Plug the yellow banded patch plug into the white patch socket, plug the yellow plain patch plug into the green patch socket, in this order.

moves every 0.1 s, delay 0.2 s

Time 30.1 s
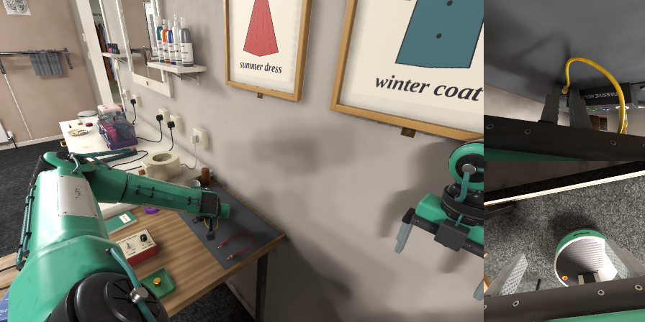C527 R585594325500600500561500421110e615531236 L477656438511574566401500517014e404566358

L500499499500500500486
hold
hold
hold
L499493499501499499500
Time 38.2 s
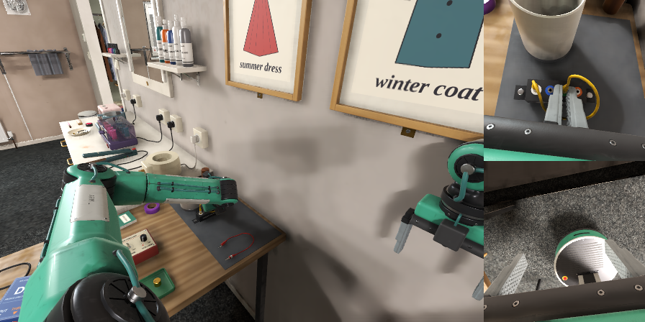C527 R585594325500600500561500421110e615531236 L467650441465574557585500552007e412575363

hold
L499496498499499500500
hold
L499495498
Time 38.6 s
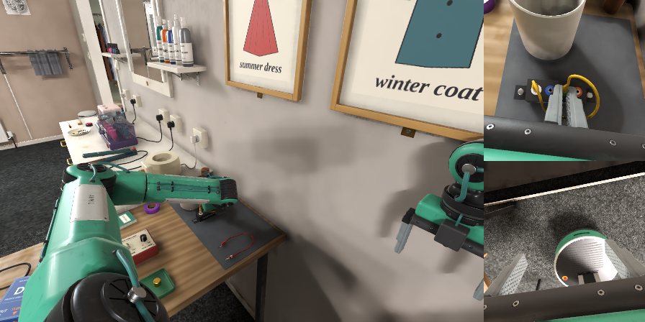C527 R585594325500600500561500421110e615530236 L467650441465575557585500552007e412575363

hold
L499497498
L499498498
L499499499
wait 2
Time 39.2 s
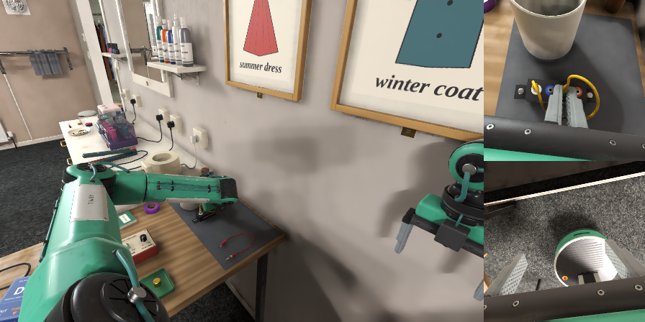C527 R585594324500600500561500421110e615530236 L467650440465575556585500553007e412575363

L499499498500500500515
hold
hold
L500498499
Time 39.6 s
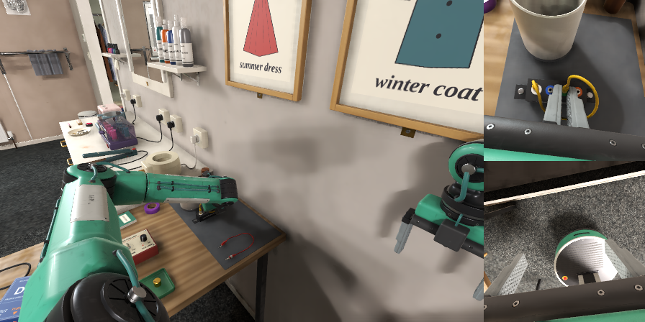C527 R585594325500600500561500421110e615531236 L467650441465575556585500553019e412575363

L501496499
L504488494
L507478487
L510468481
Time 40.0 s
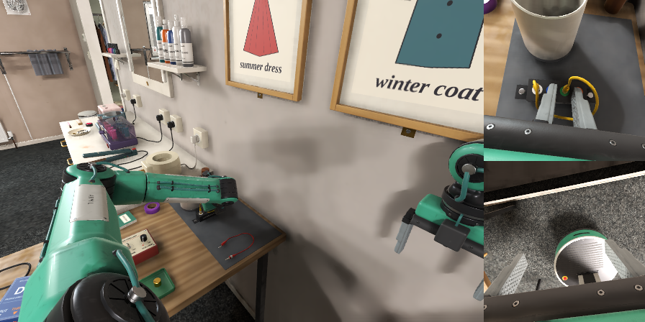C527 R585594325500600500561500421110e615531236 L467649440465575556585500553021e412575363

L513461477
L515458476
L514461477
L512468480
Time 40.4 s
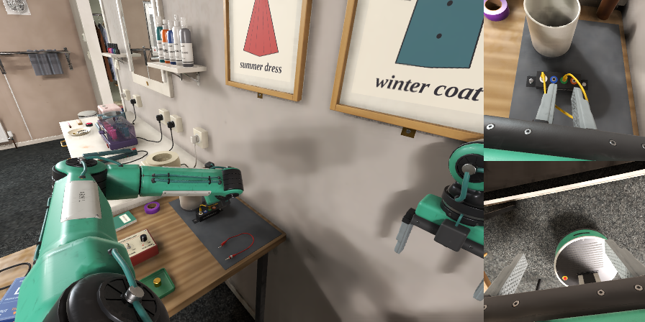C527 R585594325500600500561500421110e615531236 L472635432465575556585500553021e410571362

L508477486
L504489493
hold
hold
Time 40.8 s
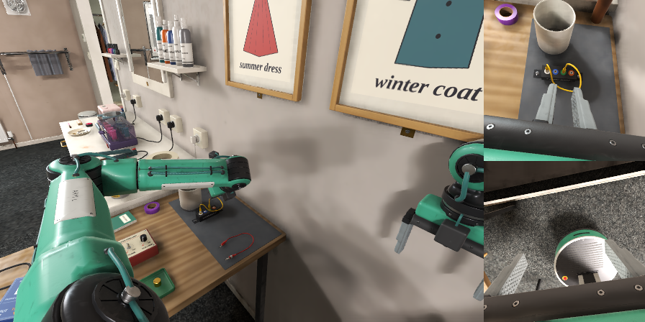C527 R585594325500600500561500421110e615531236 L477623425465575556585500553022e409569362

hold
hold
hold
hold
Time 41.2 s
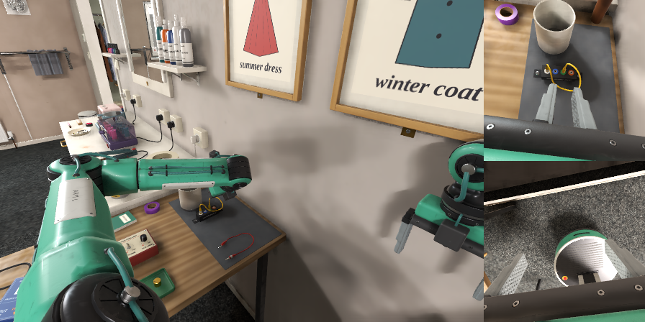C527 R585594325500600500561500421110e615531236 L477623425465575556585500553022e409569362

hold
hold
hold
hold
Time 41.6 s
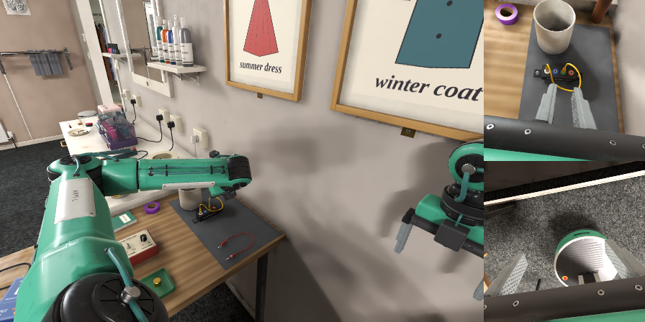C527 R585594325500600500561500421110e615531236 L477623425465575556585500553022e409569362

done
